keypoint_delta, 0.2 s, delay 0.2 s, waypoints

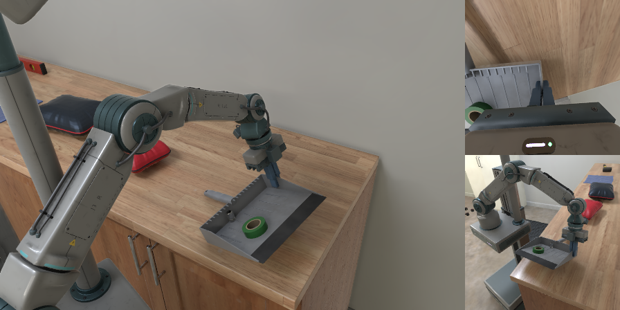R 87 690 841, 32 94 -14, 69 -13 71, 2. Camera 765, -3 58 81, 100 4 0

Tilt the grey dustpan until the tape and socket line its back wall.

R493499504513497499506497493
